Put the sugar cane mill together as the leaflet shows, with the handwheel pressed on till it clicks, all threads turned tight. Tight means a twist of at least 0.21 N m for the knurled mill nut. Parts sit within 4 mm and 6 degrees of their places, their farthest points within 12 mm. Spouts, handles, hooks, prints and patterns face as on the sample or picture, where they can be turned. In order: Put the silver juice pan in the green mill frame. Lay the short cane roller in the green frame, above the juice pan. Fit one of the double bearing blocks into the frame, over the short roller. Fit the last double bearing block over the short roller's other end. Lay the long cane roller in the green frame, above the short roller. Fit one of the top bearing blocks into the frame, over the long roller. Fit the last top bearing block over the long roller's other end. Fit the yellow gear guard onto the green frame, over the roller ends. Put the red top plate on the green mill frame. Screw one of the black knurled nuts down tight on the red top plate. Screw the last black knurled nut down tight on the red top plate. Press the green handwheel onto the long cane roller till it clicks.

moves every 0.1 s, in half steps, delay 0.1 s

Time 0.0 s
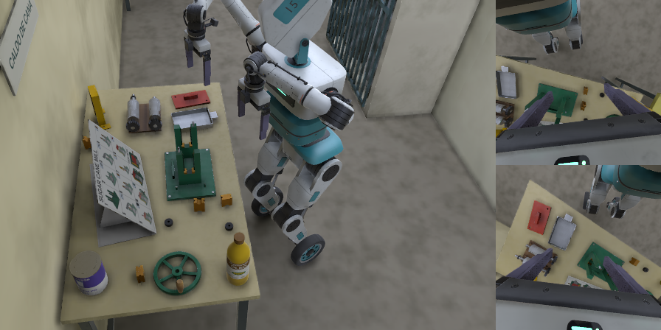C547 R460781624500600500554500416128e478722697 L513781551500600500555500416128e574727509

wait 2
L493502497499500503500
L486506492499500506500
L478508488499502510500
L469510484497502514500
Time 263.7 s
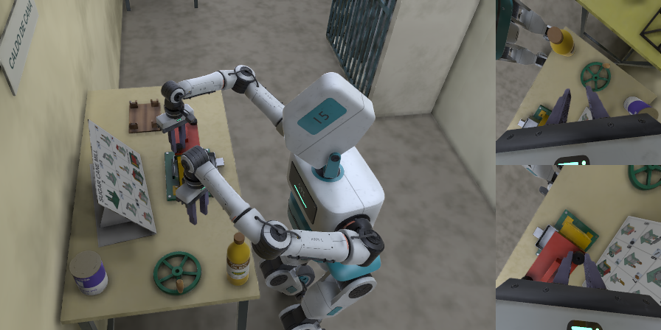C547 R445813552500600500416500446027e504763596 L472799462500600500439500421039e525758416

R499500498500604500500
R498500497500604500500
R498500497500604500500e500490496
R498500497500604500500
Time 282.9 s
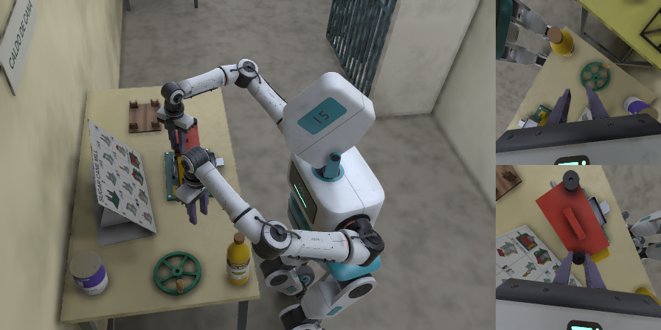C547 R445814551500600500585500447027e506755595 L472799462500600500439500421039e525758416

R499502498500540500500e511466488
R499500498500528500500e515456483
hold
hold
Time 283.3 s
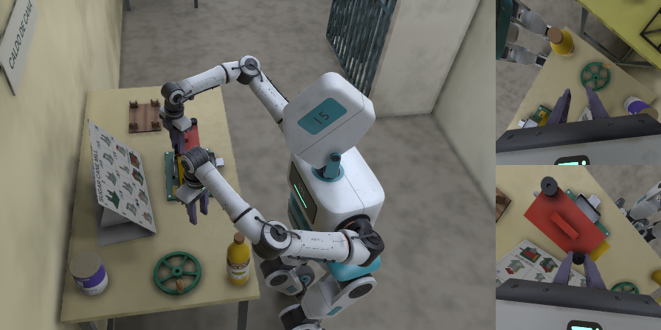C547 R445814551500600500570500429027e508750593 L472799462500600500439500421039e525758416

hold
R499500498500500500511
hold
hold
R500500500
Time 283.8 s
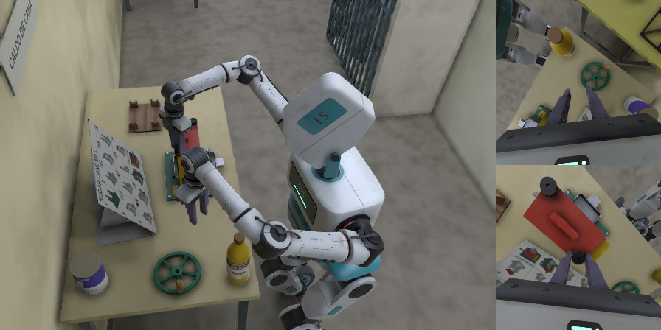C547 R445814551500600500570500429038e508750592 L472799462500600500439500421039e525758416

hold
R500500500500470500500e494518509
R500500500500426500500e488536515
R501502502500402500500
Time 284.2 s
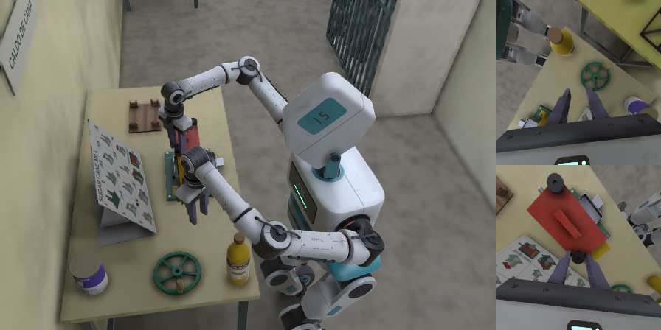C547 R445813551500600500581500441038e507751593 L472799462500600500439500421039e525758416

R501502502500398500500
R500500500500398500500
R500500500500396500500
R498500501500396500500
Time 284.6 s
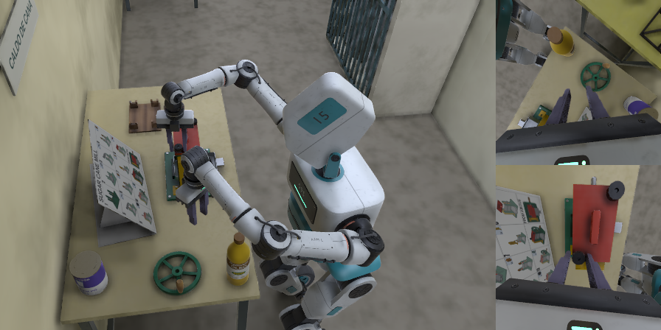C547 R445814551500600500599500515038e506756595 L472799462500600500439500421039e525758416

R500500500500396500500e497504499
R500500500500396500500
R500498500500396500500
R500500500500398500500
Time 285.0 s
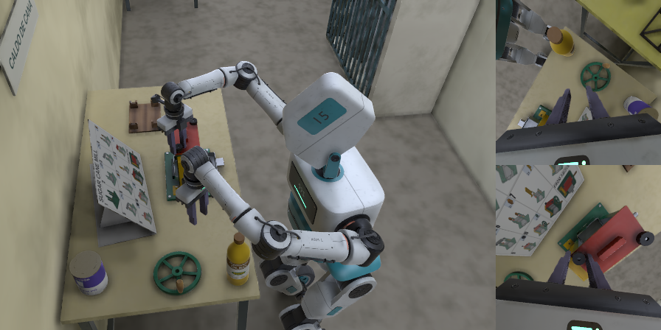C547 R445814551500600500559500581038e505758595 L472799462500600500439500421039e525758416

R500502500500398500500e498504501
R500500500500396500500
R500498500500396500500
R500500500500396500500
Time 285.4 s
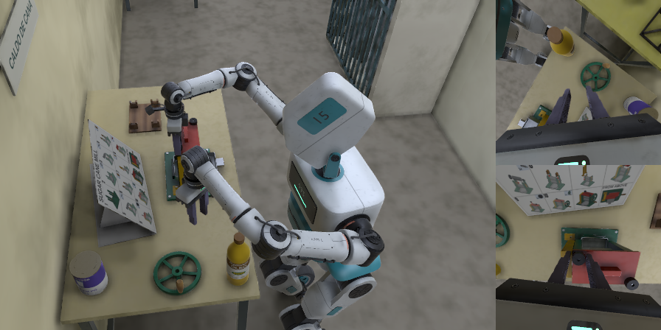C547 R445813551500600500485500599038e505759596 L472799462500600500439500421039e525758416

R500502500500396500500e503498501
R500502500500396500500
R499498498500396500500
R500500500499398498500
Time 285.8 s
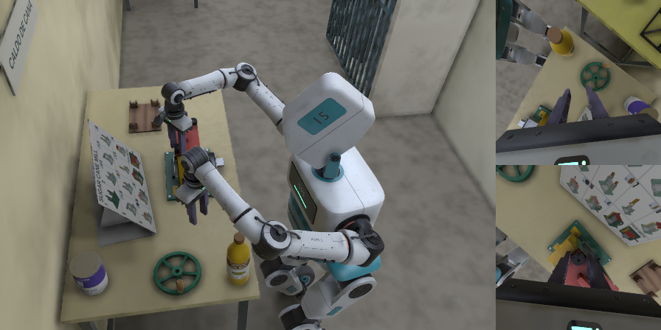C547 R445814551500600500419499559038e505760596 L472799462500600500439500421039e525758416

R501500502499398498500e501502502
R501500502500396500500
R500500500500396500500
R500502500500396500500
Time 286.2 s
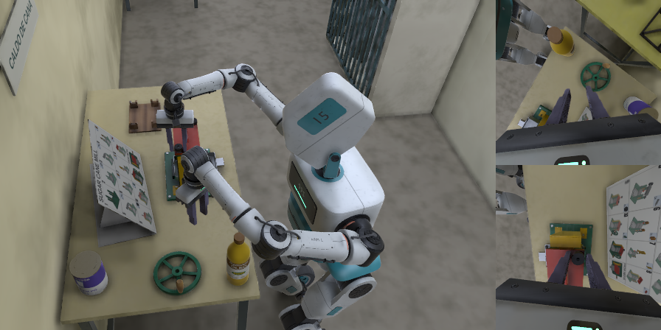C547 R445814551500600500401500485038e504761596 L472799462500600500439500421039e525758416

R500500500500396500500e500500500
R500500500500396500500
R499498498500396500500
R500500500500396500500
